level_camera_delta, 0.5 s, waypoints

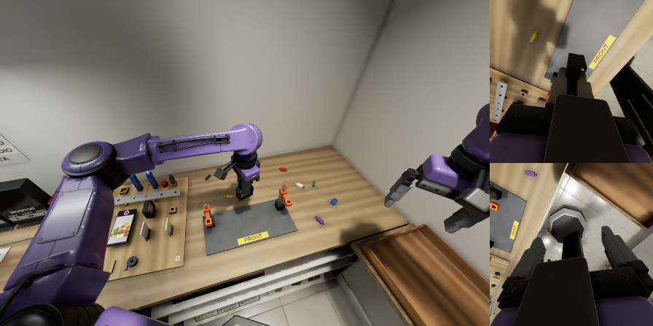R 363 325 197, 0 100 0, 84 0 -55, 94. L -2 477 381, -3 100 2, 50 3 -86, 18. Base. Camera 682, 0 69 73, 100 0 0

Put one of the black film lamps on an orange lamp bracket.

R501500500500500500500 L628511489501560501483 B500500500
